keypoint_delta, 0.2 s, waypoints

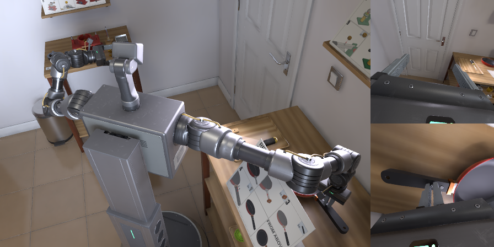R 506 1236 705, 0 100 0, -70 0 71, 7. L -410 921 1427, 92 15 35, 34 11 -93, 110. Base. Camera 2162, -5 71 70, 100 7 0

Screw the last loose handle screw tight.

R500500500486500500514500500 L500500500 B500500500
